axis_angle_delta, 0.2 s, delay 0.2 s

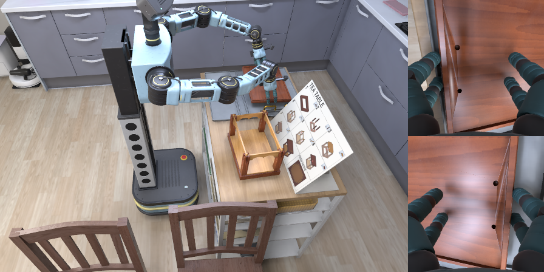R 637 31 51, 25 23 -94, -4 -97 -25, 84, tips 19 -48 131, 19 52 130, -19 54 130, -19 -48 132. L 643 253 51, 24 -25 -94, -3 -97 25, 82, tips 18 48 131, 19 -51 131, -19 -52 131, -19 48 131. Base. Camera 155 -1130 1076, 7 66 -75, 99 -11 0

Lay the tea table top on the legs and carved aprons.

right position: -0.2 0.5 1.4; rotation: 0.97 -0.14 0.21 0.5; gripper: 6.9; thumb: 0.0 0.0 0.0; index: 0.0 -1.3 0.1; middle: 0.0 -2.2 0.1; ring: 0.0 0.0 0.0
left position: -0.1 -0.5 1.4; rotation: -0.99 -0.05 -0.13 0.5; gripper: 6.5; thumb: 0.0 0.0 0.0; index: 0.0 1.5 0.0; middle: 0.0 2.5 0.0; ring: 0.0 0.1 0.0
base: 0.0 0.0 0.0
